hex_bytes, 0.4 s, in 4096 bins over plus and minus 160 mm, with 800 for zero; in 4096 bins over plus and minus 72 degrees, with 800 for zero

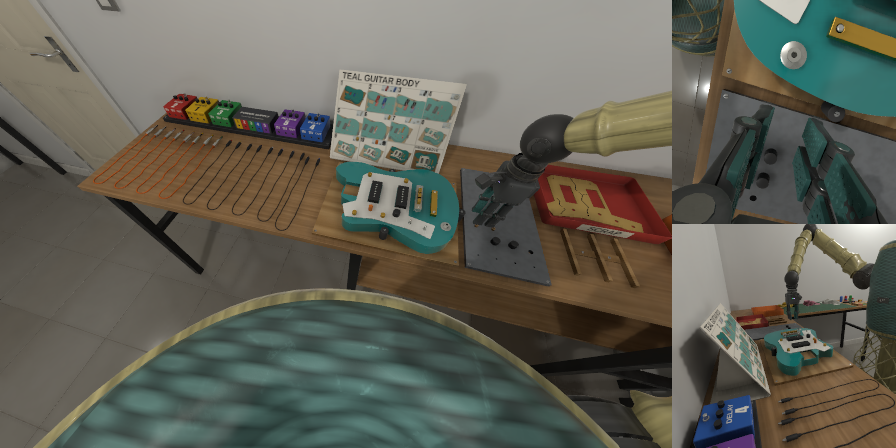R 397 508 387, -1 100 0, 25 0 97, 31. Base. Head 7 55. Camera 637, 0 82 57, 100 0 0

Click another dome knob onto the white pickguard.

4A48129C0800800800B86800800800800800
